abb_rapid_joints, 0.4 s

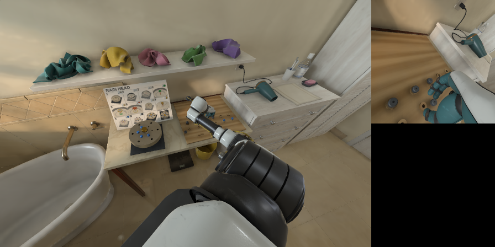R joints 3 44 85 5 -89 89, 364 -611 934, 0 -3 -100, -3 -100 3, 27, tips 15 26 124, 23 68 125, 6 68 125, -10 40 66, -21 40 59. Torso joints 458. Base. Head -47 48. Camera 44 -64 1558, 46 -49 -74, -73 -68 0
MoveAbsJ [3.2,43.7,85.1,4.8,-88.9,89.1], vmax, fine, tool0;
g_MoveTo 26.7;
Set_thumb [15.3,25.8,124.5];
Set_index [23.5,67.5,125.1];
Set_middle [5.8,67.5,125.5];
Set_ring [-9.7,40.1,66.1];
Set_little [-21.0,39.5,59.2];
Set_torso [457.8];
Set_base [0.0,0.0,0.0];
Set_head [-47.0,48.0];

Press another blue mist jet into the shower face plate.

MoveAbsJ [-6.1,55.2,76.7,17.9,-75.6,93.8], vmax, fine, tool0;
g_MoveTo 26.5;
Set_thumb [14.9,25.6,124.2];
Set_index [23.8,68.3,125.7];
Set_middle [5.9,67.5,125.5];
Set_little [-20.7,39.5,59.3];
